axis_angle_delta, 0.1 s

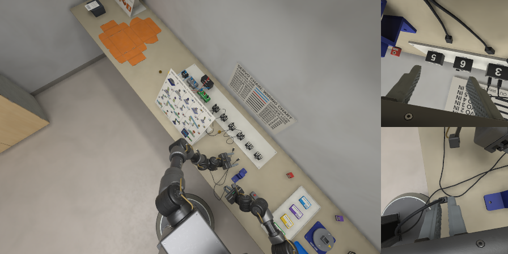R 384 91 925, 2 51 -86, 100 2 4, 12. L 579 201 864, 82 -34 -46, 36 93 -6, 72. Base. Camera 105 263 2284, 25 22 -94, 78 -62 6

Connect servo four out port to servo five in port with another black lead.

right position: -1.1 1.3 -0.6; rotation: -0.70 0.57 -0.43 3.2; gripper: 0.0
left position: 0.0 0.0 -0.6; rotation: 0.95 -0.24 -0.20 3.4
base: 0.0 0.0 0.0
